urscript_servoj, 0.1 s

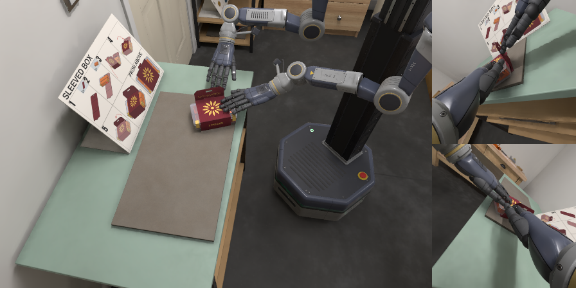R joints 33 5 11 85 48 -87 -87, 412 -309 839, 16 14 -98, 74 64 21, 29, tips 55 104 74, 27 143 97, 4 152 103, -17 145 98, -40 123 85. L joints -25 17 -45 64 -48 -44 77, 433 -164 807, 36 -14 -92, -86 34 -38, 30, tips 55 -104 74, 27 -144 97, 4 -153 103, -18 -145 97, -40 -123 85. Torso joints 677. Base. Camera 941 462 1748, -29 -49 -82, -82 57 -5
servoj([0.5816, 0.0946, 0.1925, 1.4798, 0.8413, -1.5114, -1.5175]) # right
rq_move(178) # right
set_thumb([0.055, 0.104, 0.074]) # right
set_index([0.027, 0.143, 0.097]) # right
set_middle([0.004, 0.152, 0.103]) # right
set_ring([-0.017, 0.145, 0.098]) # right
set_little([-0.040, 0.123, 0.085]) # right
servoj([-0.4404, 0.2907, -0.7881, 1.1246, -0.8364, -0.7740, 1.3512]) # left
rq_move(176) # left
set_thumb([0.055, -0.104, 0.074]) # left
set_index([0.027, -0.144, 0.097]) # left
set_middle([0.004, -0.153, 0.103]) # left
set_ring([-0.018, -0.145, 0.097]) # left
set_little([-0.040, -0.123, 0.085]) # left
set_torso([0.677])
set_base([0.000, 0.000, 0.0000])

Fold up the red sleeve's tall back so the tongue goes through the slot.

servoj([0.6188, 0.1173, 0.2190, 1.4865, 0.8339, -1.5793, -1.5400]) # right
rq_move(175) # right
set_index([0.027, 0.144, 0.097]) # right
set_middle([0.005, 0.154, 0.101]) # right
servoj([-0.4021, 0.2489, -0.7810, 1.2368, -0.7852, -0.8040, 1.2332]) # left
rq_move(182) # left
set_thumb([0.056, -0.104, 0.075]) # left
set_index([0.027, -0.143, 0.096]) # left
set_middle([0.005, -0.152, 0.104]) # left
set_ring([-0.018, -0.145, 0.098]) # left
set_little([-0.040, -0.123, 0.086]) # left
set_base([0.000, 0.000, 0.0001])
